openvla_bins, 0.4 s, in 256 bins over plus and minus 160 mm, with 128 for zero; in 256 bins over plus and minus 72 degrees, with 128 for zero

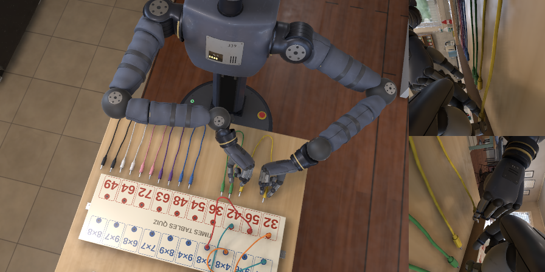R 106 146 1276, -20 89 42, 94 30 -19, 8, tips 15 30 125, 15 64 126, 6 43 74, -10 40 66, -21 39 60. L 200 183 1281, -29 92 25, 94 32 -9, 0, tips 14 -35 125, 16 -57 127, 6 -44 66, -10 -40 59, -21 -40 53. Base. Camera 1291, -1 -37 -93

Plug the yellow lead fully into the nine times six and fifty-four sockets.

141 134 131 126 127 127 22 128 128 128 128 128 128 128 128 128 128 128 128 128 128 128 138 131 125 128 128 128 0 128 128 128 128 128 128 128 128 128 128 126 127 128 128 128 128 128 128
